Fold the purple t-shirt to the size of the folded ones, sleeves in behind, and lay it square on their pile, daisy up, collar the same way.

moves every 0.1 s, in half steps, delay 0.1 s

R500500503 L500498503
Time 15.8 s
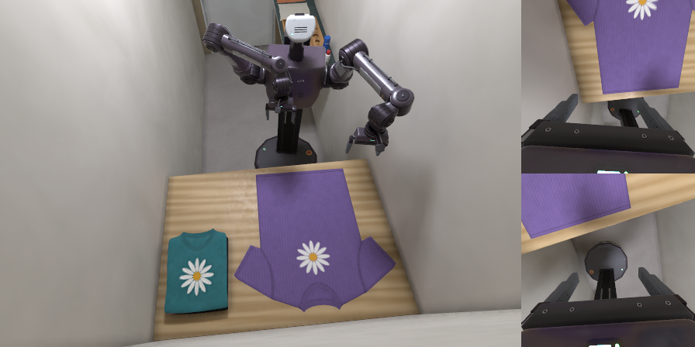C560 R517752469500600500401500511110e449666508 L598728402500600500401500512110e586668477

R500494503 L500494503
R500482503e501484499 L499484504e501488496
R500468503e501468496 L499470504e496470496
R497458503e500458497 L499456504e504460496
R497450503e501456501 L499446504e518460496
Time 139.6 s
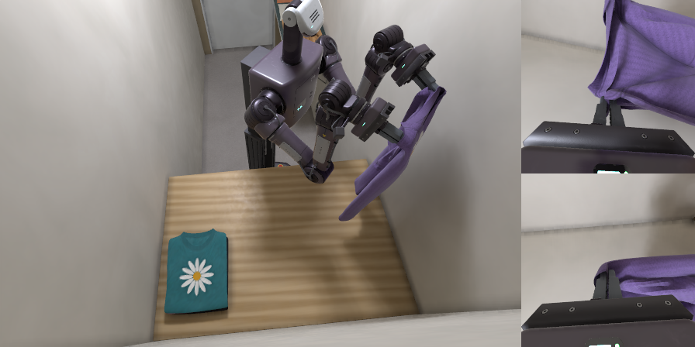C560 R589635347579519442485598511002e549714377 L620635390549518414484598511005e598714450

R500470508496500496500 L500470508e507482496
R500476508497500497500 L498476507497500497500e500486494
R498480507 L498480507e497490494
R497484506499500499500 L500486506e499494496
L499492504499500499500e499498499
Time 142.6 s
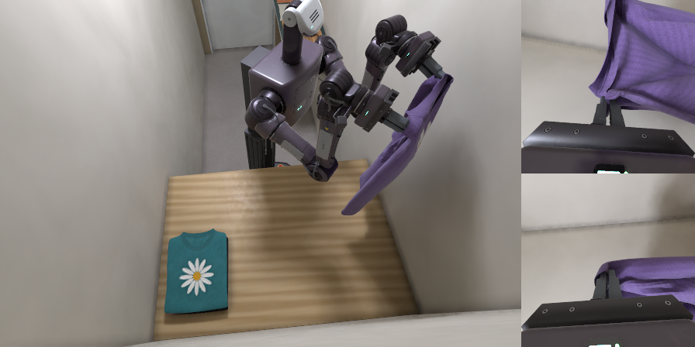C560 R589628348580516442487599509002e550709376 L621628392549514414487599509005e602708450

Le514494509
hold
hold
hold
R499496504
B500499497
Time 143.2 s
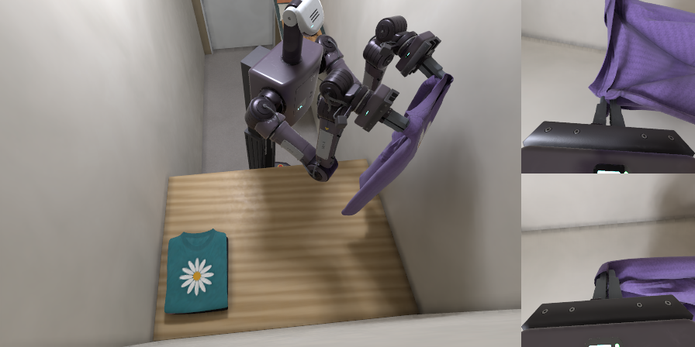C560 R589628348580516442487599509002e550709376 L621628392549514414487599509005e604707451

B499497490
B498495481
B497493471
B495491463
B494489455
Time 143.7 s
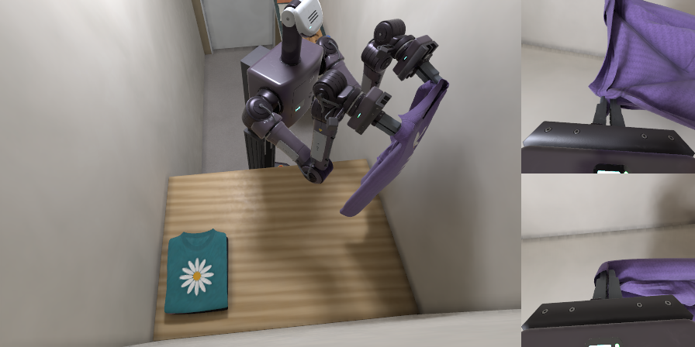C560 R579628343575516436488599510002e538709371 L613628384543514411488599510005e599707442

B494487448
B493485441
L499498501 B492484435
B491483430
R496498504 B491482426
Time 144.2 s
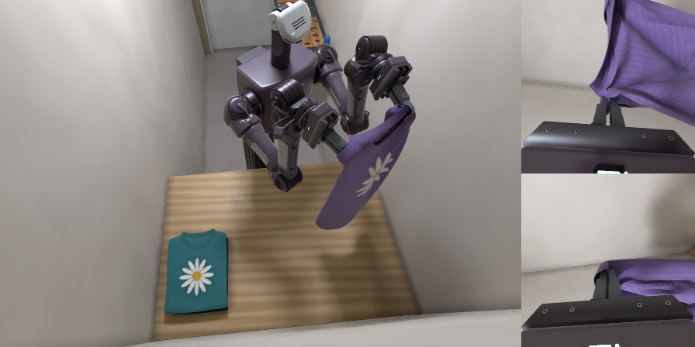C560 R539628328559516421490599512002e505709365 L582628360522514403490599513005e580707419

B491481424
B490481422
R500498506499500499500 B490480420
B490480420
B490481422
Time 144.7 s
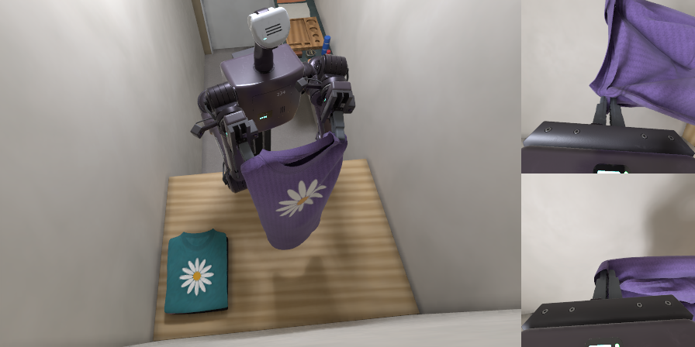C560 R483628323533515407495599514002e461709368 L533628340492514401494599515005e549707397

B491482425
B491482428
B492483432
B492485437
R503498503 B493486443
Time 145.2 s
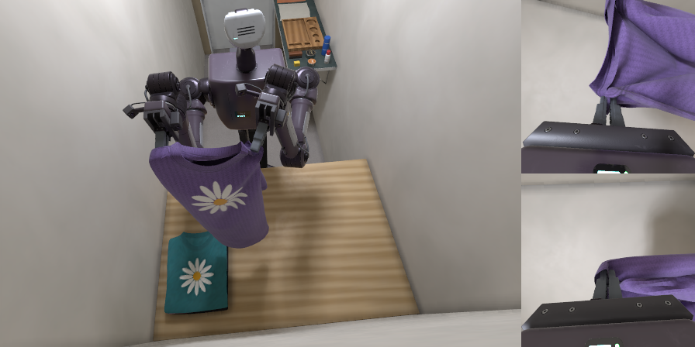C560 R431628333506515401499599515002e424709382 L484628336465514407499599516005e517707386

B494487450
B495489457
B496492465
B497494474
B498496483
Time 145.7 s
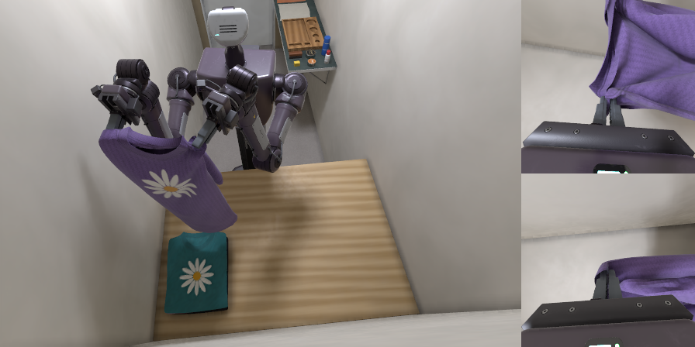C560 R402628346489515402501599515002e406709395 L455628340450514415502599516005e498707384

B499498492
hold
hold
hold
hold
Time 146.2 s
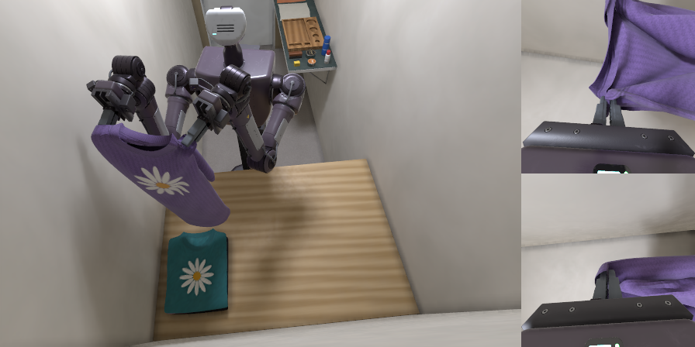C560 R399628348487515402501599515002e404709396 L452628341448514416502599516005e496707384

hold
hold
hold
hold
hold
